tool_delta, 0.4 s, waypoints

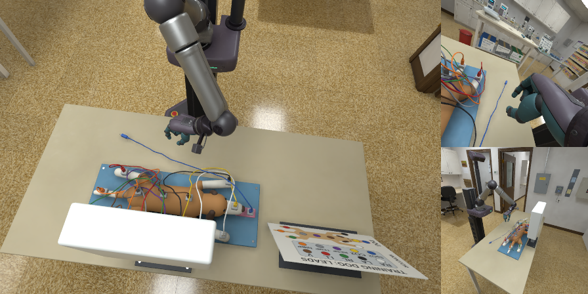R -115 876 451, -29 96 -4, -86 -24 45, 12, tips 15 28 124, 15 66 126, 6 43 74, -10 40 66, -22 39 60. Base. Camera 1079, 5 90 44, 100 -5 0

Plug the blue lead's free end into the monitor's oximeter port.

R491593533489511567499t500500500i500500500m500500500r500500500l500500499 B500500500
